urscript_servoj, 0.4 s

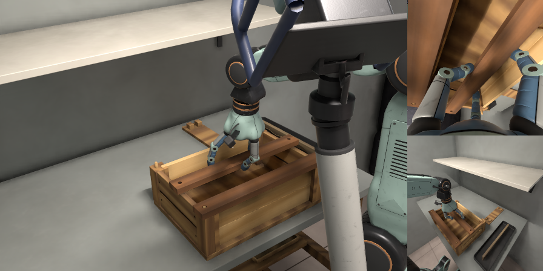R joints -4 -21 117 -3 66 16, 327 13 137, 9 -2 -100, 98 -20 9, 88, tips 0 -11 147, 62 40 147, -61 38 147. Torso joints 69. Base. Camera -233 678 687, 63 -61 -48, -71 -70 -4
servoj([-0.0718, -0.3594, 2.0360, -0.0485, 1.1435, 0.2868])
rq_move(97)
set_thumb([0.000, -0.011, 0.147])
set_index([0.062, 0.040, 0.147])
set_middle([-0.061, 0.038, 0.147])
set_torso([0.069])
set_base([0.000, 0.000, 0.0000])

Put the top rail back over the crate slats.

servoj([-0.0350, -0.2599, 1.8495, -0.0344, 1.2281, 0.2432])
rq_move(124)
set_thumb([0.000, 0.001, 0.141])
set_index([0.060, 0.034, 0.148])
set_middle([-0.057, 0.032, 0.148])
set_base([0.000, 0.000, -0.0002])
